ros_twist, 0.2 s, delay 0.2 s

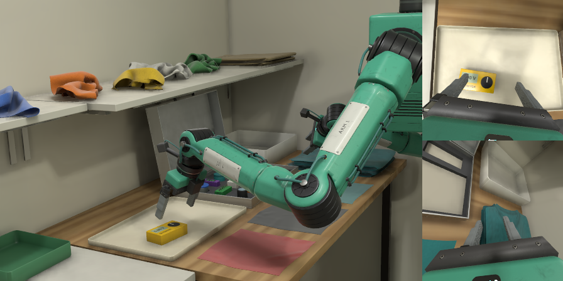R 409 -343 107, 59 -55 -59, 1 -73 69, 49. L 623 321 76, 41 -15 -90, -33 -94 0, 110. Base. Camera -29 1687 585, 36 -91 -21, -93 -36 -4

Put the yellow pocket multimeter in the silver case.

right_twist: {linear: {x: 0.000, y: 0.000, z: 0.000}, angular: {x: 0.00, y: 0.00, z: 0.00}}
right_gripper: {position: 0.049}
left_twist: {linear: {x: 0.014, y: 0.044, z: -0.071}, angular: {x: 0.00, y: 0.00, z: 0.00}}
left_gripper: {position: 0.110}
cmd_vel: {linear: {x: 0.000, y: 0.000}, angular: {z: 0.00}}
